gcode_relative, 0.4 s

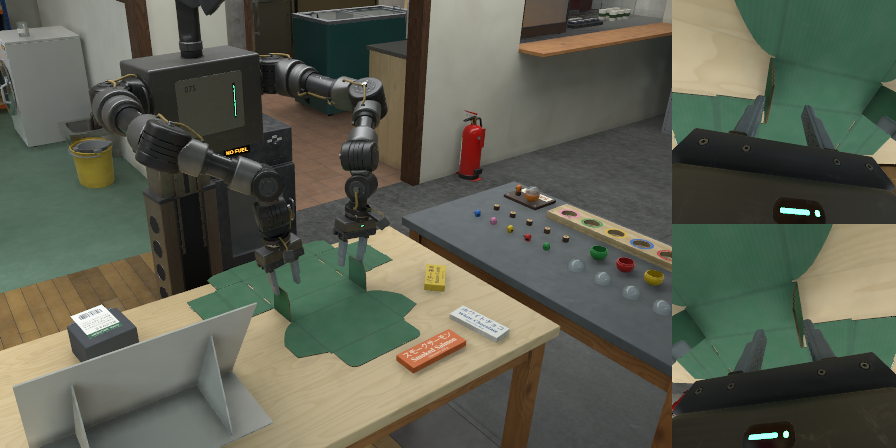R 577 -96 84, 2 16 -99, -10 -98 -16, 52. L 597 108 85, -1 -16 -99, -9 -98 16, 52. Base. Camera 1660 -911 916, -66 60 -44, 67 74 0

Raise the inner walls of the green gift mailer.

T1 G91 G1 X-37.2 Y-35.4 Z25.0 A-2.5 B0.1 C0.0 S67.1
T2 G91 G1 X-31.0 Y42.3 Z25.4 A2.6 B-0.3 C0.1 S67.4
